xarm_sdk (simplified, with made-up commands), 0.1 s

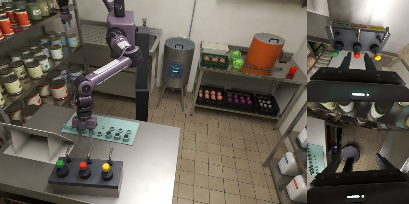R 484 -240 504, 0 0 -100, 0 -100 0, 110. L 209 761 306, 4 34 -94, -99 12 0, 40. Base. Camera -27 1449 1109, -10 -77 -63, -99 9 6
right.set_servo_cartesian([484.0, -240.2, 503.7, 179.9, 0.1, 0.0])
right.set_gripper_position(850)
left.set_servo_cartesian([208.9, 761.5, 306.0, 179.7, 20.1, -97.2])
left.set_gripper_position(308)
base.move(0.0, 0.0, 0.0)

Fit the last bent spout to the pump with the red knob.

finish()
